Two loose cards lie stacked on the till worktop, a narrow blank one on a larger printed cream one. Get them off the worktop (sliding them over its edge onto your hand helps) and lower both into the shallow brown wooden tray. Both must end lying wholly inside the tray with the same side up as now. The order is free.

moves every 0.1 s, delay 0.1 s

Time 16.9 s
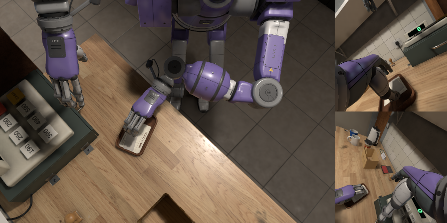C571 R448646321500600500499500400096t515488623i521606624m504606625r487607622e425631409 L472715315463582456545557569062t515492624i521415625m504415625r488414622e574698334

L507489508
L510482508
L514474505
L518468502e512481494
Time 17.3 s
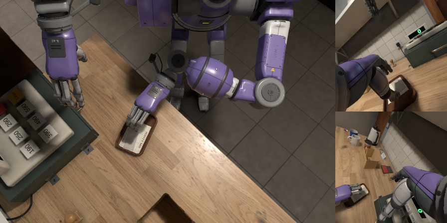C571 R448646321500600500499500400096t515488623i521606624m504606625r487607622e425631409 L475710319463582456544557569062t515492624i521415625m504415625r488414622e576697333

L521467500e516479494
L521470499
L518478498
L513486498
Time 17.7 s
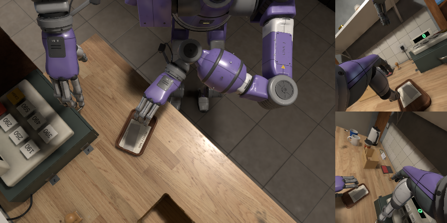C571 R448646321500600500499500400096t515488623i521606624m504606625r487607622e424631409 L485695319463582456544557569062t515492624i521415625m504415625r488414622e583688331

L506493499
hold
hold
hold
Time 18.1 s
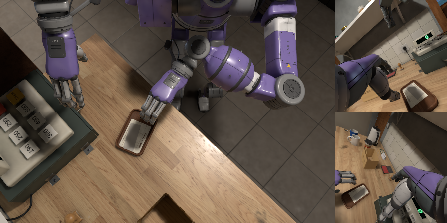C571 R448646321500600500499500400096t515488623i521606624m504606625r487607622e424631409 L487693319464582456545557569062t515492624i521415625m504415625r488414622e585688331

hold
L500500500
hold
hold
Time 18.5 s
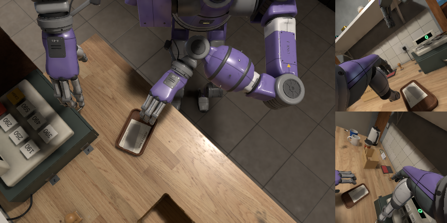C571 R448646321500600500499500400096t515488623i521606624m504606625r487607622e424631409 L487693318464582456545557569062t515492624i521415625m504415625r488414622e585688331

hold
hold
hold
hold
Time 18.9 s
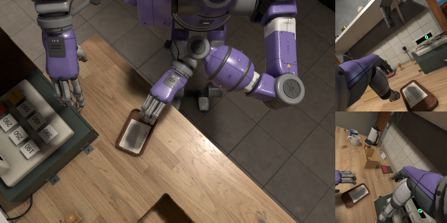C571 R448646321500600500499500400096t515488623i521606624m504606625r487607622e424631409 L487693319464582456545557569062t515492624i521415625m504415625r488414622e585688331

done
